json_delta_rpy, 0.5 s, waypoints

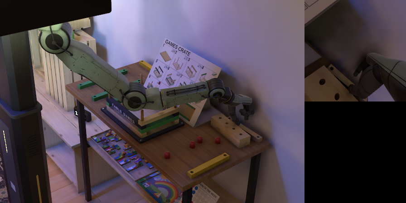R 788 -373 60, 16 -18 -97, 99 -2 17, 17, tips 19 31 149, 20 82 150, 8 52 90, -13 48 79. Base. Camera -658 -1615 1289, 51 68 -52, 80 -60 0

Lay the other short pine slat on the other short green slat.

{"arm": {"position": {"x": -12.1, "y": -0.1, "z": -18.0}, "rotation": {"roll": 0.1, "pitch": 0.2, "yaw": 0.0}, "grip": 0.16, "thumb": {"thumb_x": 0.7, "thumb_y": -1.9, "thumb_z": 0.7}, "index": {"index_x": -0.6, "index_y": 0.3, "index_z": 0.0}, "middle": {"middle_x": -0.1, "middle_y": -0.1, "middle_z": 0.0}, "ring": {"ring_x": 0.0, "ring_y": 0.0, "ring_z": 0.1}}}
